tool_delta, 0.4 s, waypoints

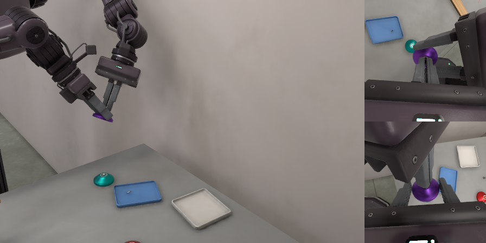R -190 331 760, 60 79 12, 50 -26 -82, 54. L -182 314 770, -27 87 -42, -96 -27 5, 3. Camera 514, 3 41 91, 100 -6 0

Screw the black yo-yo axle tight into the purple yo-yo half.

R500500499500500500490 L500500500501500519511
